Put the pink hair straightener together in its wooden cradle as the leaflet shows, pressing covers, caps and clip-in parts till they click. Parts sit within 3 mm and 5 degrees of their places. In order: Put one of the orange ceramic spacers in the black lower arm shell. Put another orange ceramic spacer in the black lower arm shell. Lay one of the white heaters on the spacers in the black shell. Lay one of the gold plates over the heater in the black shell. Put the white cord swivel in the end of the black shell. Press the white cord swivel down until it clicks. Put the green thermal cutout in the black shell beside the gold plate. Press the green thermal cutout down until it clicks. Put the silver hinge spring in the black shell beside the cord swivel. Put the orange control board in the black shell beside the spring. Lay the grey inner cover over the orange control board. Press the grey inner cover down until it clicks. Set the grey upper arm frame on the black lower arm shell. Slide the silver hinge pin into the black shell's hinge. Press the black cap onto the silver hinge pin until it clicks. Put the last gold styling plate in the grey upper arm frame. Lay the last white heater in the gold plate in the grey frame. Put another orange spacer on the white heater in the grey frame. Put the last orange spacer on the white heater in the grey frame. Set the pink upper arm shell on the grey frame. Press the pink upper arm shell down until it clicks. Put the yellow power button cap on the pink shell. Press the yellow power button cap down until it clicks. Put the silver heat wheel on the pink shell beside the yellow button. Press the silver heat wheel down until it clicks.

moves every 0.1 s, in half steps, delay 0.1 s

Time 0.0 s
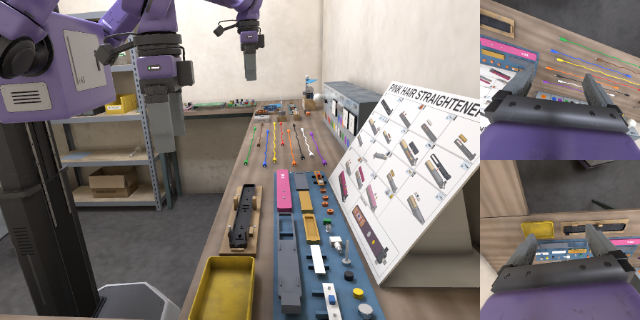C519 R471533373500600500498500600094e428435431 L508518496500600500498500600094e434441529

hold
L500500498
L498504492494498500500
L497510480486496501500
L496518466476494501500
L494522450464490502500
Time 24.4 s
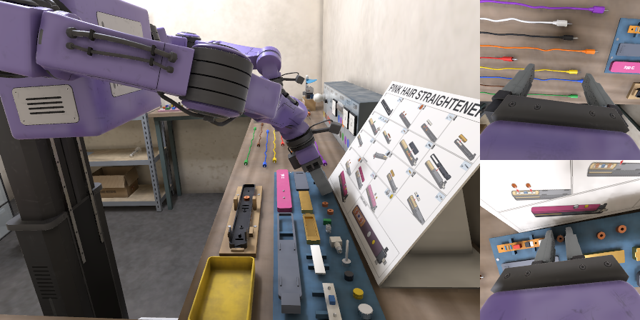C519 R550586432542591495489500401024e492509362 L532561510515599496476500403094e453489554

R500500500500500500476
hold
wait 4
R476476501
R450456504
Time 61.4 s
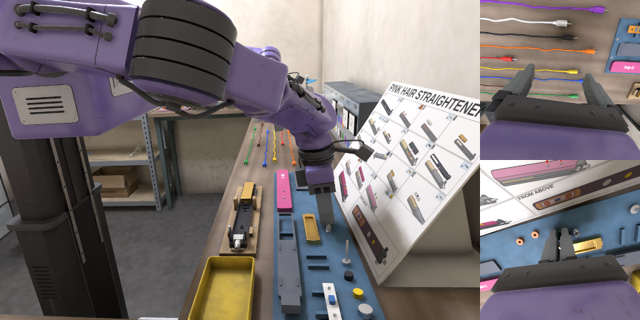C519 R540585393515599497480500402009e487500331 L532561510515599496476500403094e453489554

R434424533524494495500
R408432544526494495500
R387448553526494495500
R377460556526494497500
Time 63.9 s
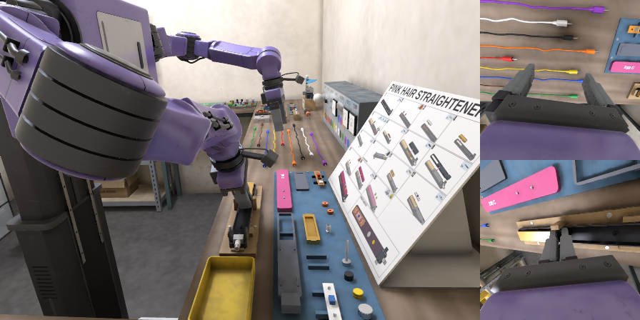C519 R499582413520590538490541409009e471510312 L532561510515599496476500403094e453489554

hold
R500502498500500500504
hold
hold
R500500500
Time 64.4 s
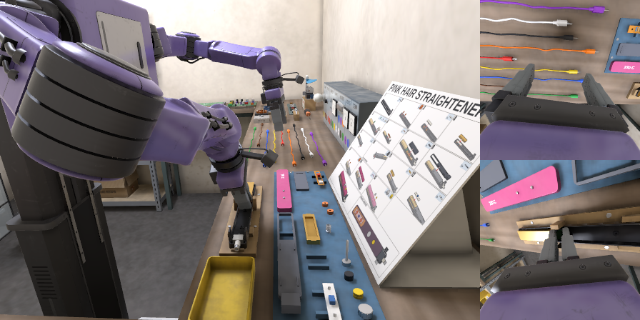C519 R498582413520590539490541409013e471510312 L532561510515599496476500403094e453489554

R502496502
R502488504
R502482502
R500484502
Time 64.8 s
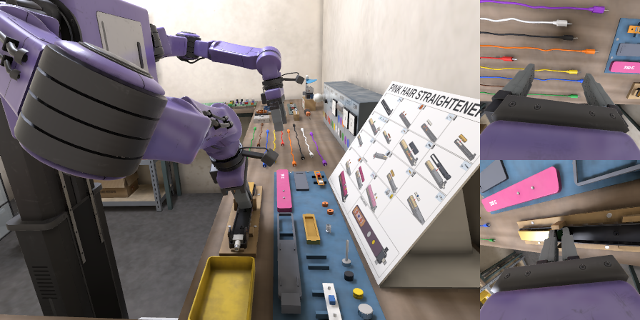C519 R499581413520590538490541409013e471510312 L532561510515599496476500403094e453489554

hold
hold
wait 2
R500498500
R500498500498500502500
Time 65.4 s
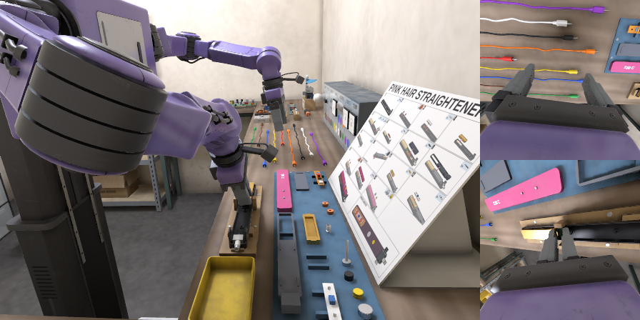C519 R499580413520590538490541409013e472509312 L532561510515599496476500403094e453489554

R498498500490500506500
R498500500479498511500
R498502500471498515500
R500502500465498518500
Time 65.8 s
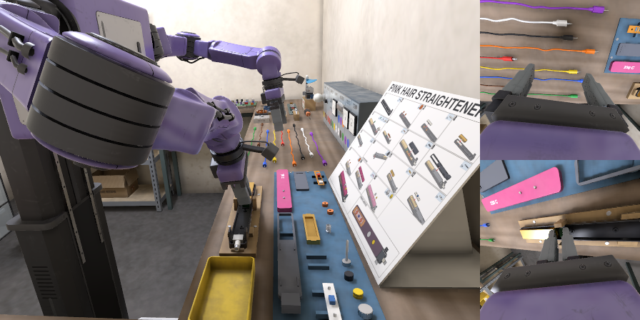C519 R498580413518592534489536407013e474508314 L532561510515599496476500403094e453489554

R500502500465498518500
R500502500465498518500
R498502500465496518500
R498500500467496516500
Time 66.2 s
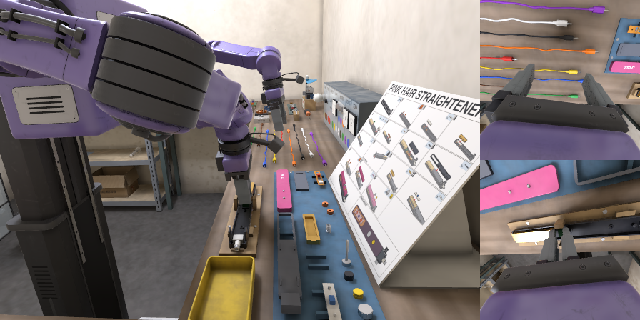C519 R498580413508598516488517402013e482504324 L532561510515599496476500403094e453489554

R500498500475498511500
hold
hold
R498500498498500502487
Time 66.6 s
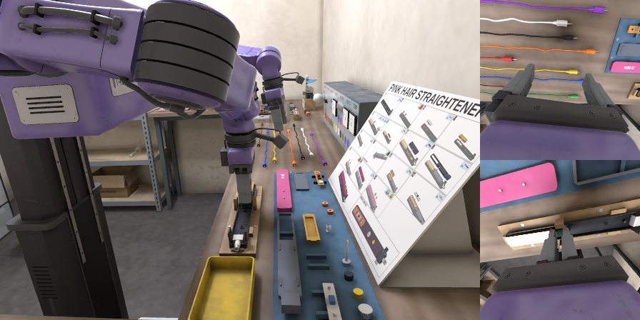C519 R498580413500600501489501401013e488501333 L532561510515599496476500403094e453489554

hold
R500500500500500500500
hold
R500502500
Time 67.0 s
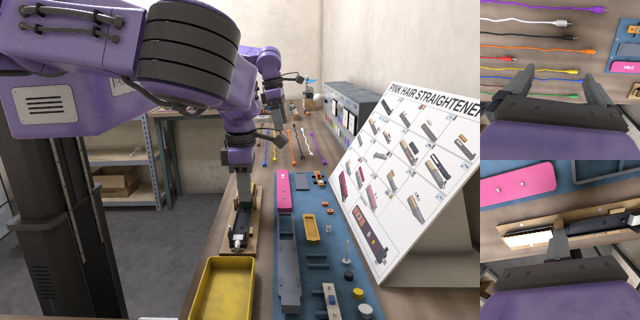C519 R498580413500600500489500401000e488501333 L532561510515599496476500403094e453489554

R500508500
R500516498
R500520500
R500522500
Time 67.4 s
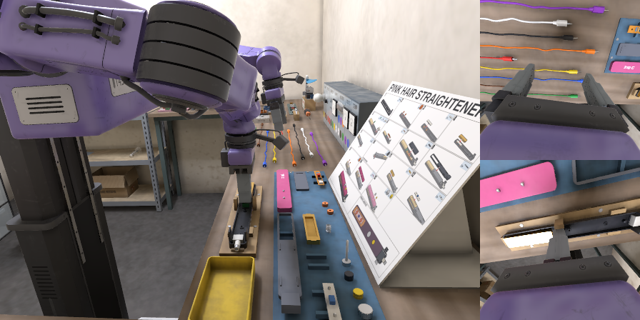C519 R498581413500600500489500401000e488501333 L532561510515599496476500403094e453489554

R498524500
R498530500
hold
hold
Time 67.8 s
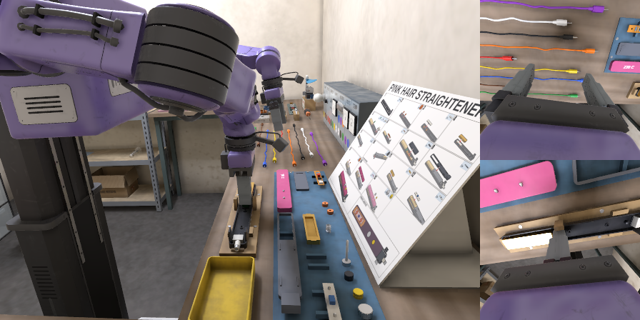C519 R498582413501600500489500401000e488502334 L532561510516599496476500403094e453489554

hold
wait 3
R500516500
R500506500
R500502500
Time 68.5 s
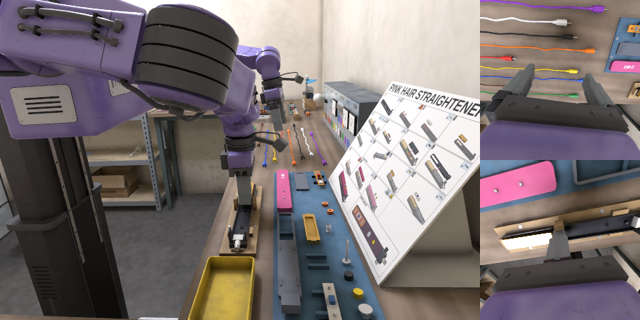C519 R498582413501600500489500401000e488502334 L532561510516599496476500403094e453489554

hold
hold
hold
R500494500
R500480500
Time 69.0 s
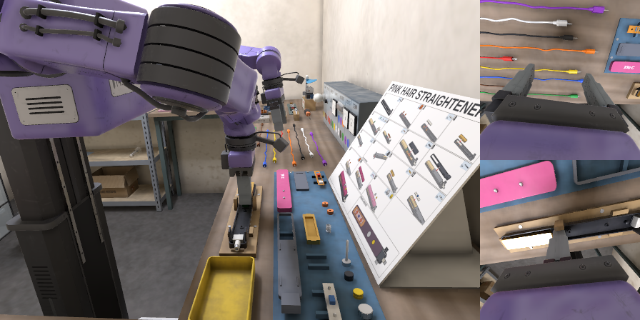C519 R498582413500600500489500401000e488502334 L532561510515599496476500403094e453489554

R500450498
R506424494
R533420478
R562436459500500500524
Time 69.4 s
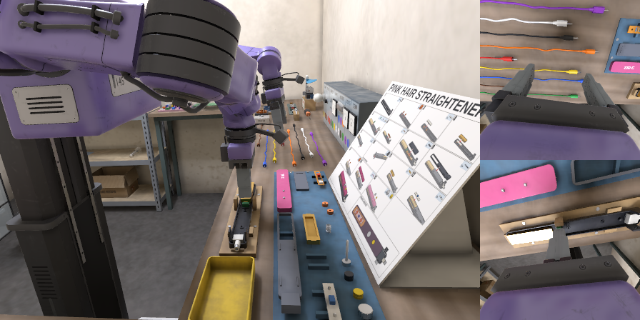C519 R499576413500600500489500401000e488498332 L532561510515599496476500403094e453489554

R589462444
R601484435
R605498431
R607508431
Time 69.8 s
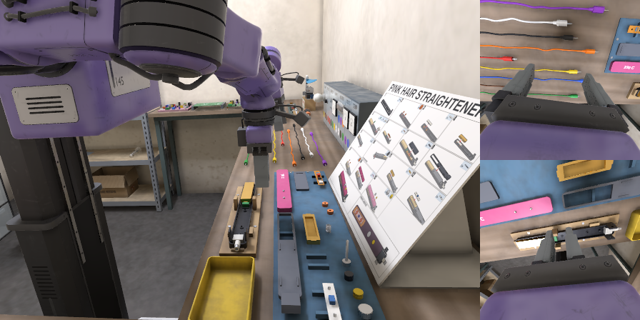C519 R511568405500600500489500401024e486492327 L532561510515599496476500403094e453489554

R605518431
R603526433498498500500
R595534436
R585540444
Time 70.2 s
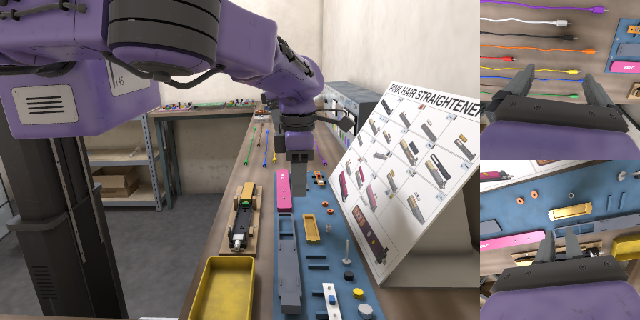C519 R528570394500600500489500401024e485492326 L532561510515599496476500403094e453489554

R562546459
R537546476
R517534489
hold
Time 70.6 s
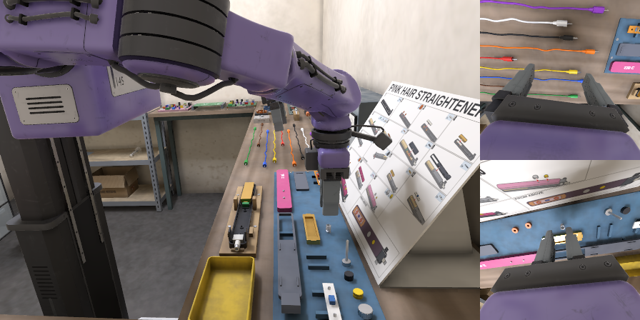C519 R540577387499600500490500401024e486495328 L532561510515599496476500403094e453489554

R502506498
hold
hold
R500508498
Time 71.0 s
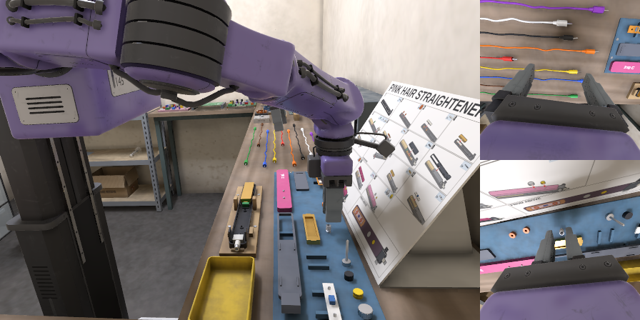C519 R540579386500600500490500401024e486497328 L532561510515599496476500403094e453489554

R500514496
R500524494502500500500
R500530496
R500526498
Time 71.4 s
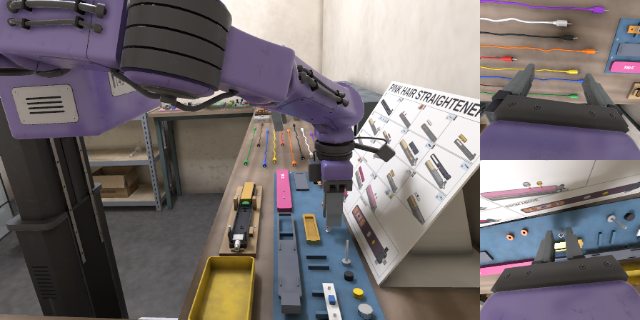C519 R541582386500600500490500401024e486498328 L532561510515599496476500403094e453489554

R500516500
hold
hold
hold
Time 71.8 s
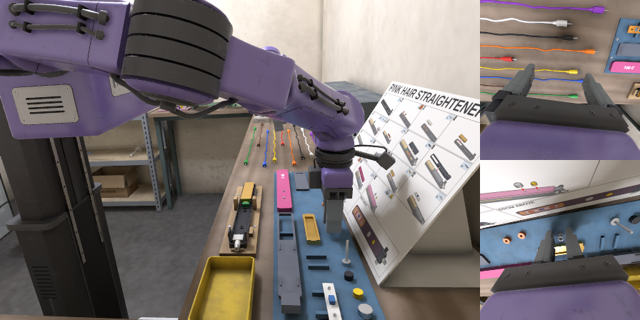C519 R541585385500600501490501401024e486500329 L532561510515599496476500403094e453489554

R500500500500500498476
hold
hold
hold
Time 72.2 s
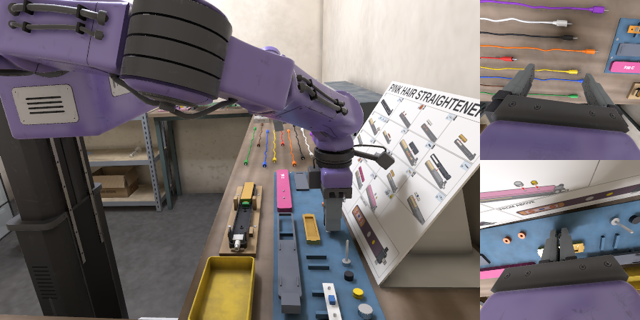C519 R541585386500600501490501401009e486500329 L532561510515599496476500403094e453489554

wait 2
R496488500500488500500
R492476500500474500500e496490490
R484468499500462500500
R476470499500454502500
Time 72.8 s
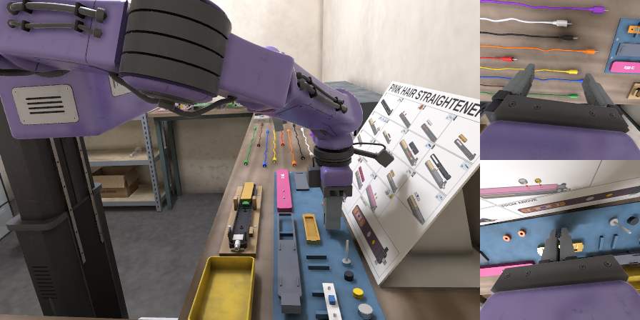C519 R540583386501600501495501400009e486499328 L532561510515599496476500403094e453489554

R466472498500452502500
R456474498500450500500
R446476499500450500500
R440476499500450500500
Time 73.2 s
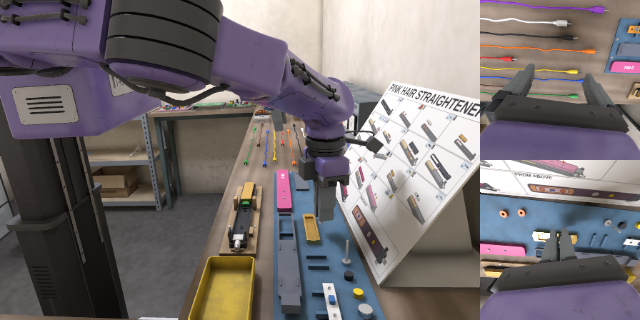C519 R535578385500600501521501402009e484495324 L532561510515599496476500403094e453489554

R434478499500450502500
R430480499498450502500
R428482499500450502500
R426484499500450500500
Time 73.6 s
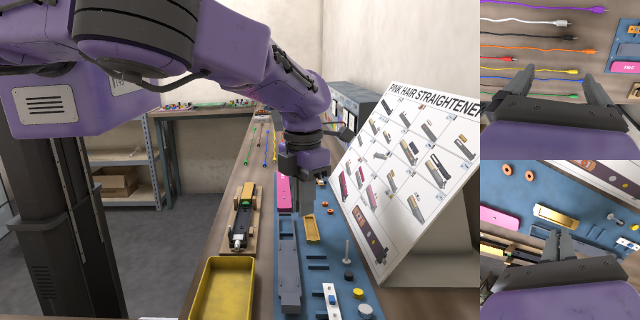C519 R525575385500600501548500412009e481491319 L532561510515599496476500403094e453489554

R424488498500450500500
R426488499500450500500
R426492499500450502500
R430494499500450502500
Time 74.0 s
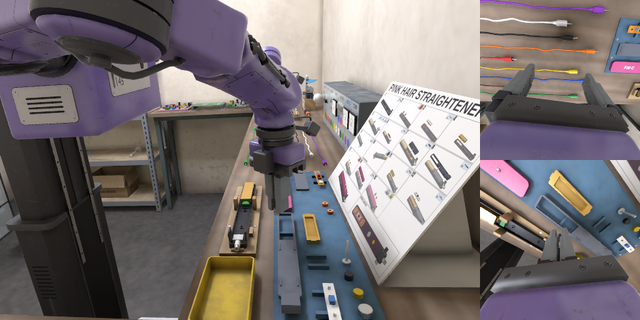C519 R513572385501600501571500430009e477488314 L532561510515599496476500403094e453489554

R434498499500450502500
R442500499500450500500
R448504500500450500500
R456508500500450500500e492502494
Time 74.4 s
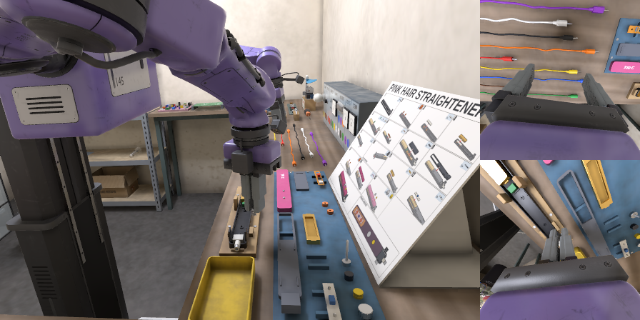C519 R502572384500600501588500453009e474486311 L532561510515599496476500403094e453489554

R466512498498450502500
R476518499498452502500
R486530499500464500500
R492542500500478500500
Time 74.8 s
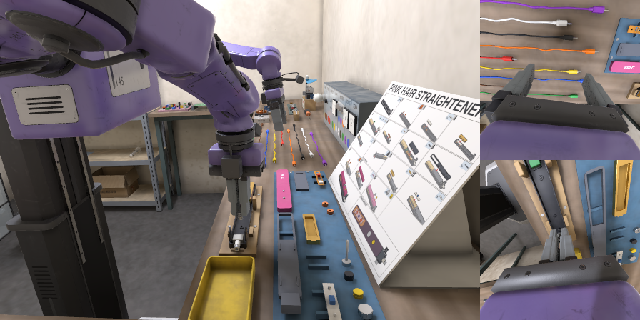C519 R496573384500600500598500480009e474485310 L532561510515599496476500403094e453489554

R496536500
hold
hold
hold
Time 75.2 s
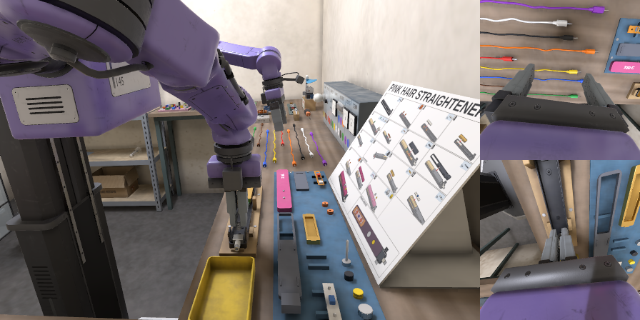C519 R495579384500600500599500489009e475488311 L532561510515599496476500403094e453489554

hold
R502502500
R502504500
R502510500
R500514500
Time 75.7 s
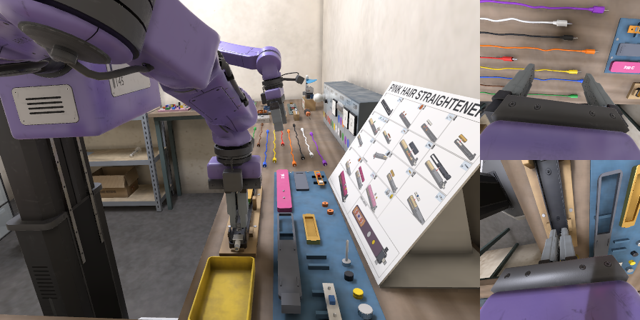C519 R495579384500600500599500489009e475488311 L532561510515599496476500403094e453489554

R500516498
R500516498
R500512500
R500508500
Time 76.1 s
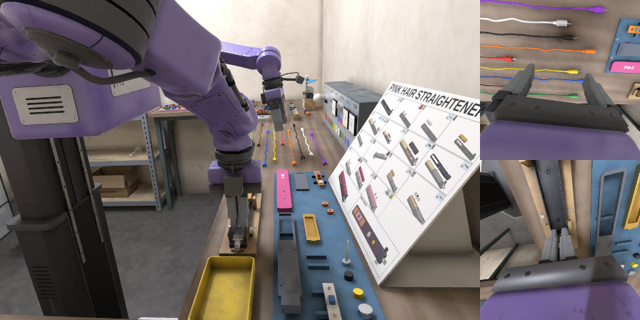C519 R495582384499600500599501489009e475489312 L532561510515599496476500403094e453489554

hold
hold
R500502500500500500510 L502500494502516502500
R500496500500500500505 L505502486502530502500
